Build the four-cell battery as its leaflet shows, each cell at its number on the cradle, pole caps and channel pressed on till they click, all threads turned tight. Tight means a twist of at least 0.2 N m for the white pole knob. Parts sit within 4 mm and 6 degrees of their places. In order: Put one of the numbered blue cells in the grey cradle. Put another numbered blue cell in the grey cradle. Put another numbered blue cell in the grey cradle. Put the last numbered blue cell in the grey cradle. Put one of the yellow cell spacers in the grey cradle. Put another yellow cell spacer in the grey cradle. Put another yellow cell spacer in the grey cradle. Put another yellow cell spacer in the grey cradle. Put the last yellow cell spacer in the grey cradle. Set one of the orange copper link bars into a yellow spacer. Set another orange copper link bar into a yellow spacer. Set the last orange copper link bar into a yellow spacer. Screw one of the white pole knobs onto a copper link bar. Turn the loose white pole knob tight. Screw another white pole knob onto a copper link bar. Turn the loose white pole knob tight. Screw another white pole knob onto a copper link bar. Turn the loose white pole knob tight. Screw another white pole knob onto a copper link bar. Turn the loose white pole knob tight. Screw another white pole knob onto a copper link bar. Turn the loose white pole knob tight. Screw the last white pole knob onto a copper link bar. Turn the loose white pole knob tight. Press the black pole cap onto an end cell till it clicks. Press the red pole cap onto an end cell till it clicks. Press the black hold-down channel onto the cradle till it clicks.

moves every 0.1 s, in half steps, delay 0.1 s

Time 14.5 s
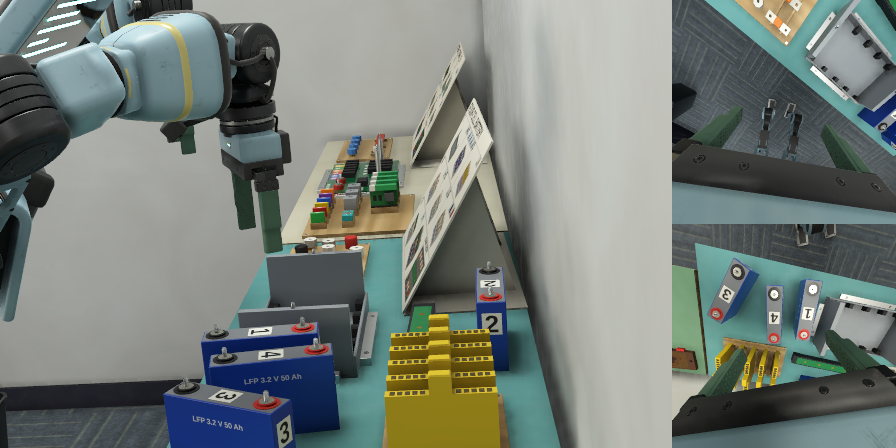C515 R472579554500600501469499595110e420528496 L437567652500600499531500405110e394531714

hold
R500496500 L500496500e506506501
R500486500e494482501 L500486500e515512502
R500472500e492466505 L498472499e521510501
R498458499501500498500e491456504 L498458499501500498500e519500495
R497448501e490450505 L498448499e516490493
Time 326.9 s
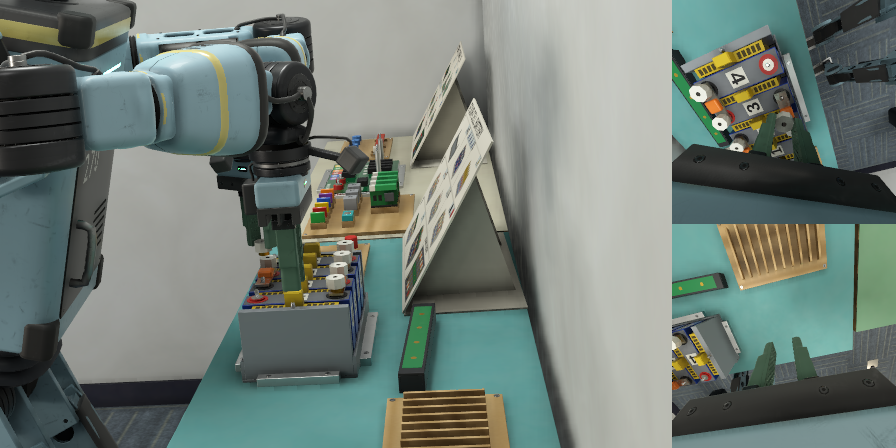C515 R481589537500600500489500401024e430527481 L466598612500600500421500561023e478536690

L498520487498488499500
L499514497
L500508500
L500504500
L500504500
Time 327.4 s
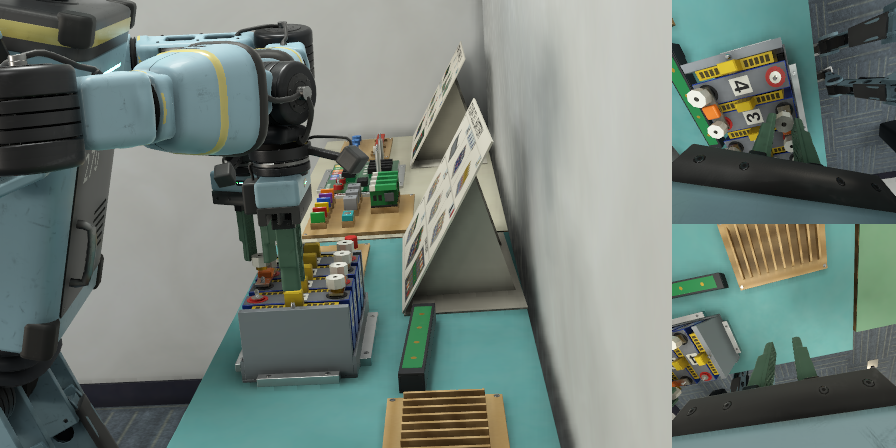C515 R481589538500600500489500401024e430527481 L466602609500600499416500554023e478539686

hold
hold
hold
L500508500
L500518500500502500500
L500520500
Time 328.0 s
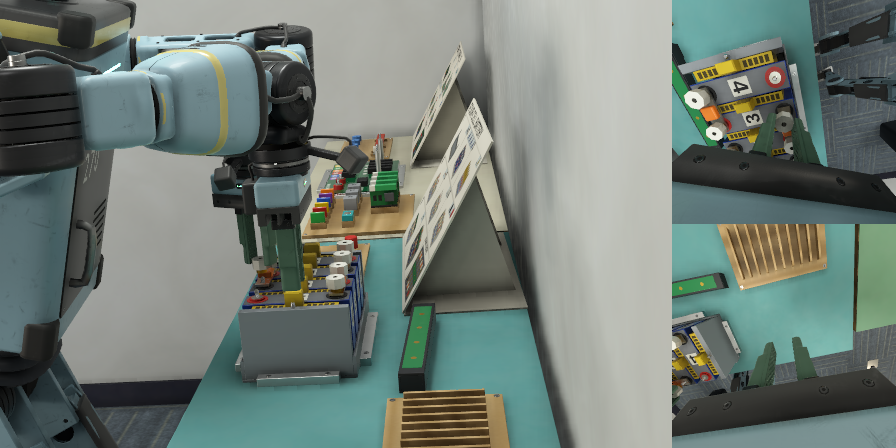C515 R481589538500600500489500401024e430527481 L466604609500600499416500554023e478539686

L500516500
L500510500
hold
hold
L500504500500546500500
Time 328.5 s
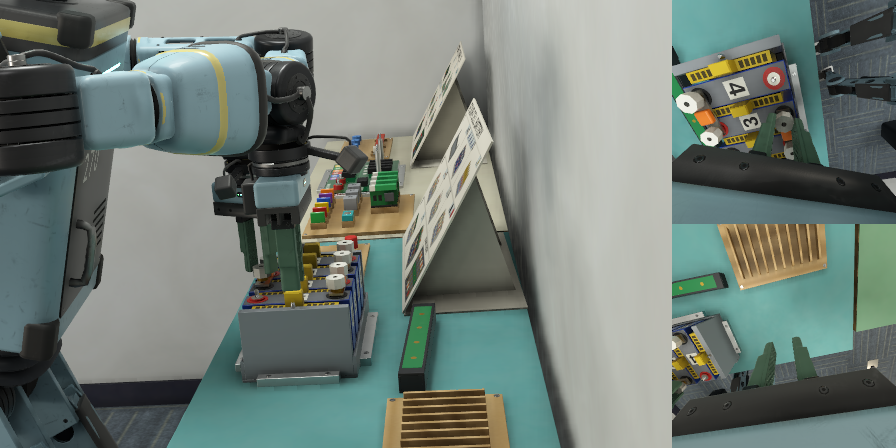C515 R481589538500600500489500401024e430527481 L466606609500600499416500554023e478541685

L500504500500592500500
L500502500500612500500
L500502500500614500500
L500502500500614500500e501488498
L500502500500614500500
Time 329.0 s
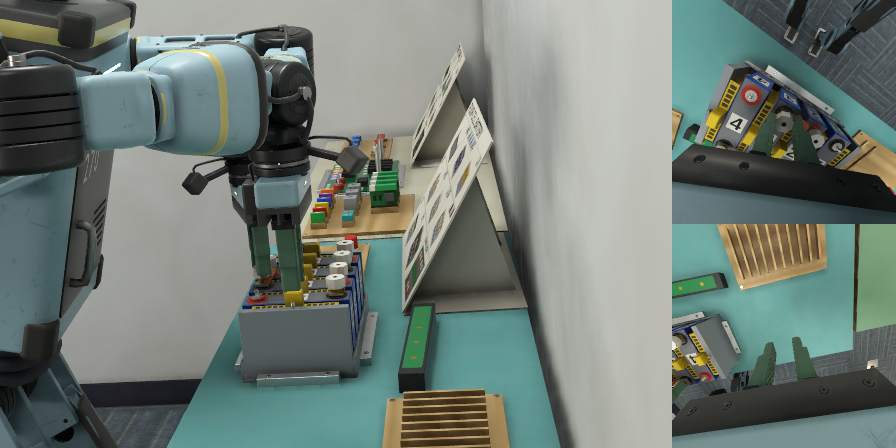C515 R481589538500600500489500401024e430527481 L466606609500600499485501599023e478540685

L500502500500614500500
L500502500500614500500
L502502501500614500500
L502502501500612500500
L502502501500614500500e499490497
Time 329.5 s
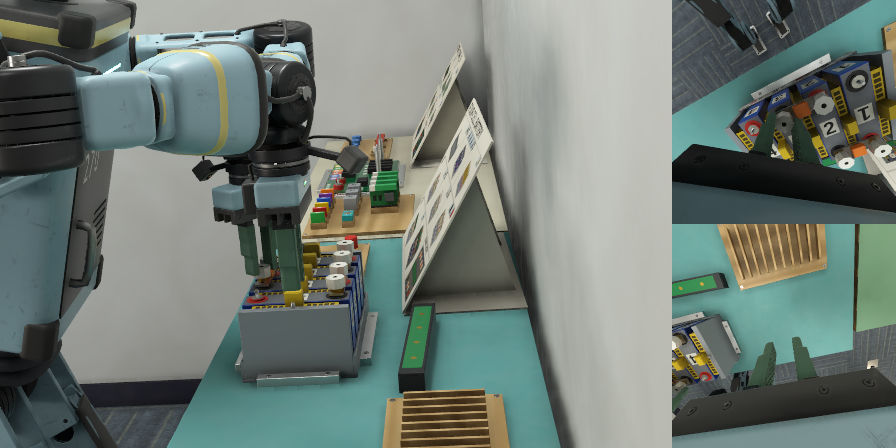C515 R481589538500600500489500401024e430527481 L466606609500600499578501562023e478538685

L502502501500614500500
L502502501500612500500
L502502501500612500500
L502502501500614500500
L502502501500614500500
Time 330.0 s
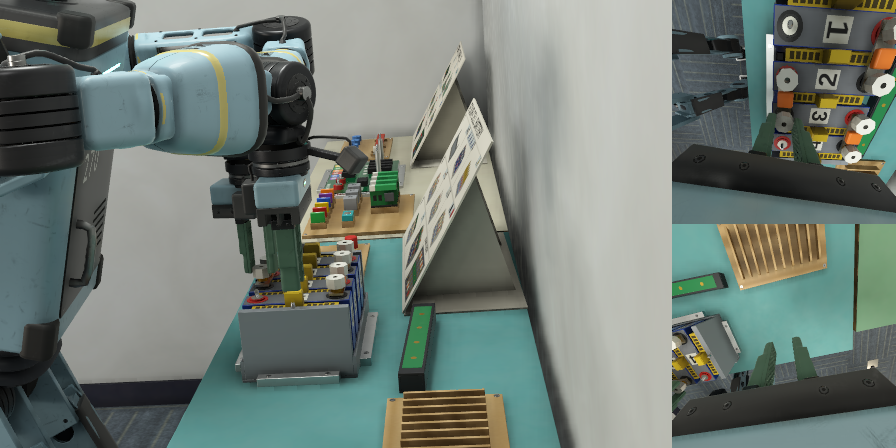C515 R481589538500600500489500401024e430527481 L466606609499600499593500463023e478536685

L502502501500612500500e499490497
L502502501500612500500
L502502501500612500500
L502502501500614500500
L502502501500614500500
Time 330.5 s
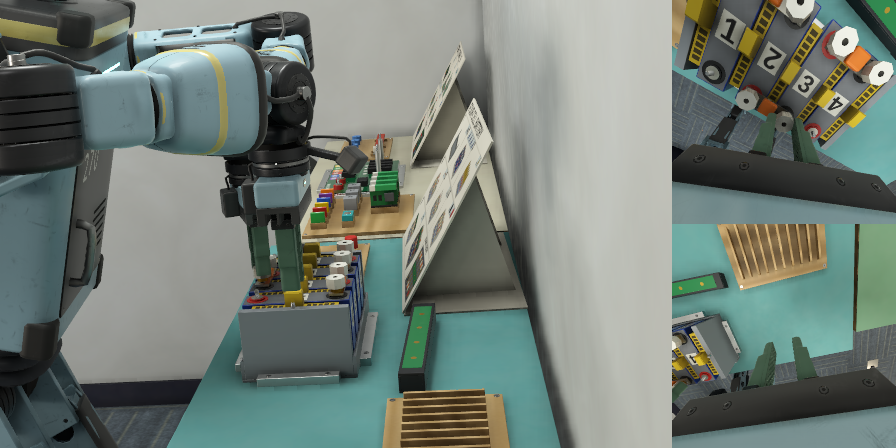C515 R481589538500600500489500401024e430527481 L466606609499600499514500401023e478535684

L502502501500612500500
L502502501500612500500
L502502501500612500500e501492498
L502502501500612500500
L502502501500606500500
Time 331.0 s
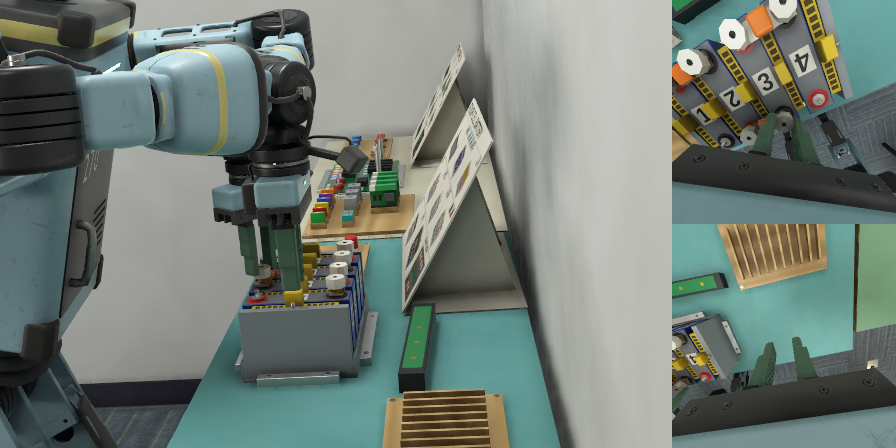C515 R481589538500600500489500401024e430527481 L466606609499600500422499438023e478534684

L502502501500574500500
L502502501500538500510
L502502501500518500500
L500500500500504500500
L500498500500462500500
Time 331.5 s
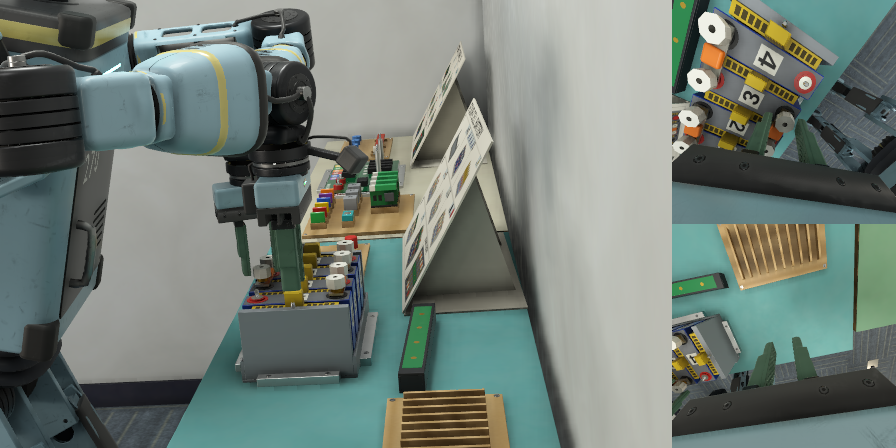C515 R481589538500600500489500401024e430527481 L466607609499600500402499482033e478534684

L498498499500416500500
L500500500500390500500e500498500
L500500500500386500500
L500500500500388500500
L500502500500388500500
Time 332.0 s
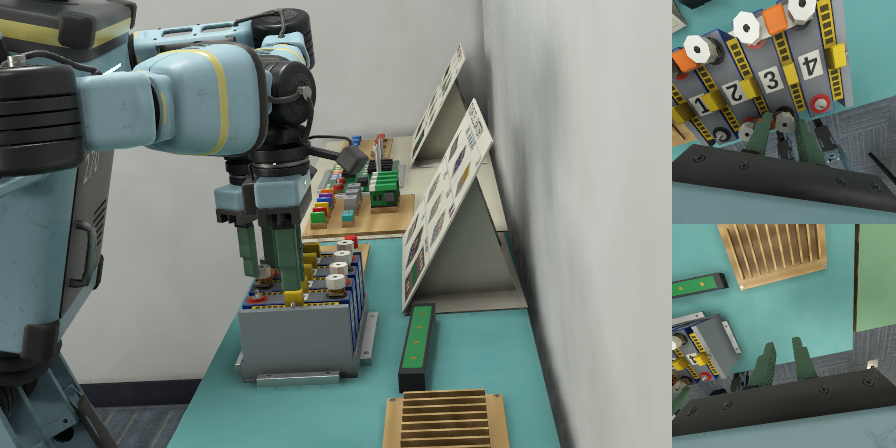C515 R481589538500600500489500401024e430527481 L466606609499600500447499415033e478533684

L500500500500386500500
L500500500500386500500
L500500500500388500500e500500500
L500500500500388500500
L500500500500386500500
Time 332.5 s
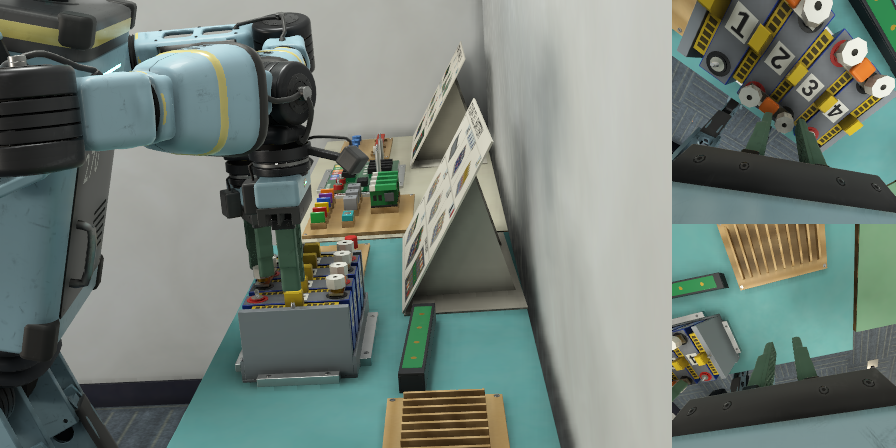C515 R481589538500600500489500401024e430527481 L466606609499600500547500412033e478535684

L500500500500388500500
L500500500500388500500
L500500500500386500500e500500500
L500500500500386500500
L500500500500388500500
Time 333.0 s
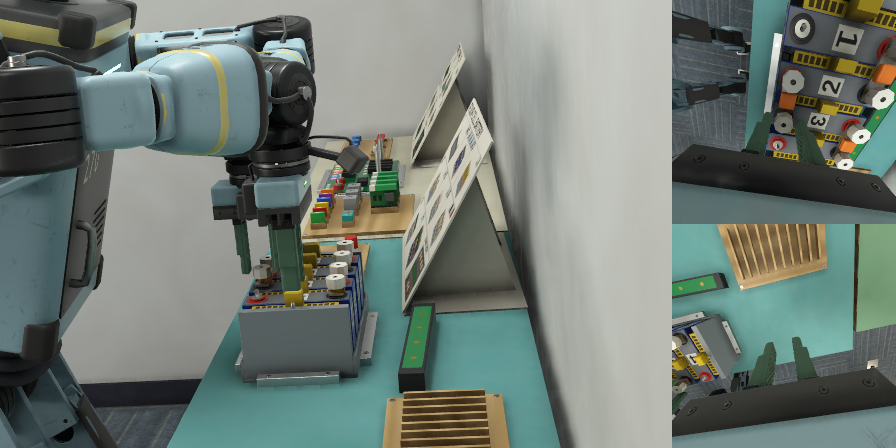C515 R481589538500600500489500401024e430527481 L466606609499600499600501497033e478536685

L500502500500388500500
L500500500500388500500
L500500500500388500500
L500500500500386500500e498502499
L500500500500388500500
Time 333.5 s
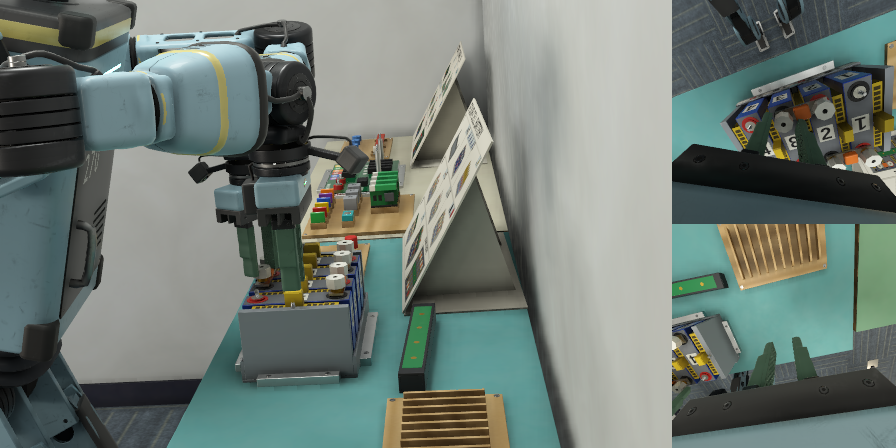C515 R481589538500600500489500401024e430527481 L466606609499600499553501585033e478538685

L500500500500388500500
L500502500502388501500
L500500500502388501500
L500500500500386500500e500502500
L500500500500394500486
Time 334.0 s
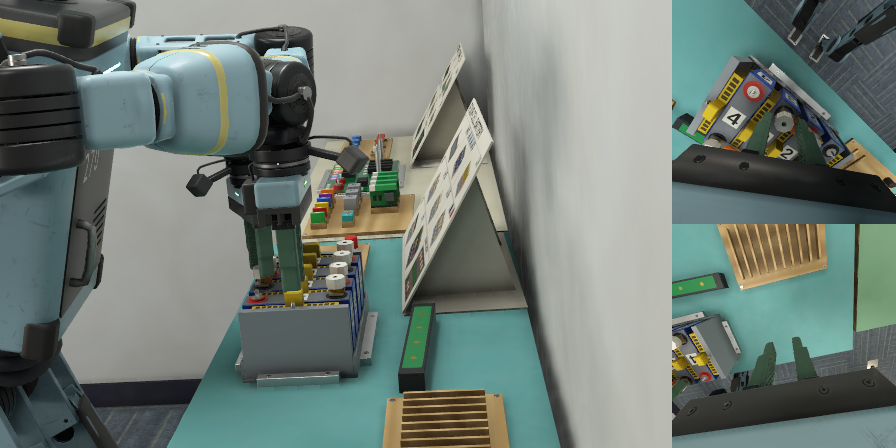C515 R481589538500600500489500401024e430527481 L466606609499600499453500588033e478540685

L500500500500428500500
L500500500500466500500
L500500500500488500500
hold
hold
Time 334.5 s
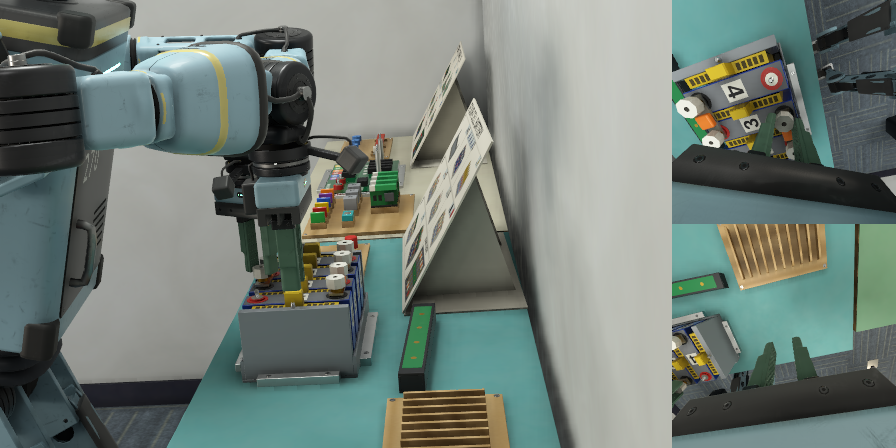C515 R481589538500600500489500401024e430527481 L466606609499600499419500559024e478541686

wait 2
L500500500500546500500
L500500500500594500500
L500500500500612500500
L500500500500612500500
L500500500500612500500e502488497
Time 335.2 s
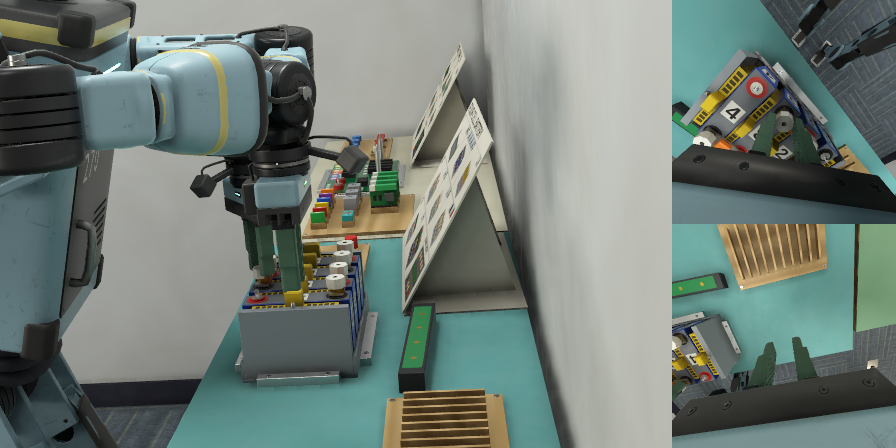C515 R481589538500600500489500401024e430527481 L466606609499600499461500592024e478540685

L500500500500612500500
L500500500500612500500
L499500502500614500500
L499500502500614500500
L499500502500612500500e498490499
